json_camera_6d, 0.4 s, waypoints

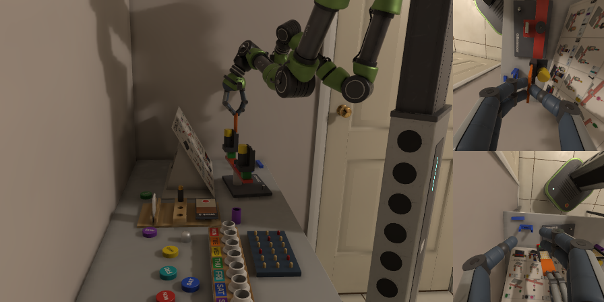R 219 -268 1685, -2 96 28, 24 28 -93, 35, tips 0 -27 145, 12 25 146, -12 26 147. L 38 -157 1604, 7 95 32, -98 12 -14, 0, tips 0 8 144, 12 -8 146, -12 -7 147. Base. Camera 578, 2 -96 -28
{"right": {"position": [0.219, -0.268, 1.685], "rotation": [0.970, -0.050, 0.239, 0.243, 0.276, -0.930], "gripper": 0.035, "thumb": [0.000, -0.027, 0.145], "index": [0.012, 0.025, 0.146], "middle": [-0.012, 0.026, 0.147]}, "left": {"position": [0.038, -0.157, 1.604], "rotation": [0.168, 0.305, -0.937, -0.983, 0.116, -0.139], "gripper": 0.000, "thumb": [0.000, 0.008, 0.144], "index": [0.012, -0.008, 0.146], "middle": [-0.012, -0.007, 0.147]}, "base": [0.000, 0.000, 0.000]}

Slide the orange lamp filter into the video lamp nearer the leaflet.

{"right": {"position": [0.219, -0.268, 1.685], "rotation": [0.970, -0.050, 0.239, 0.243, 0.277, -0.930], "gripper": 0.035, "thumb": [0.000, -0.027, 0.145], "index": [0.012, 0.025, 0.146], "middle": [-0.012, 0.026, 0.146]}, "left": {"position": [0.037, -0.146, 1.607], "rotation": [0.168, 0.305, -0.937, -0.984, 0.116, -0.138], "gripper": 0.000, "thumb": [0.000, -0.010, 0.135], "index": [0.012, 0.007, 0.139], "middle": [-0.012, 0.010, 0.138]}, "base": [0.000, 0.000, 0.000]}
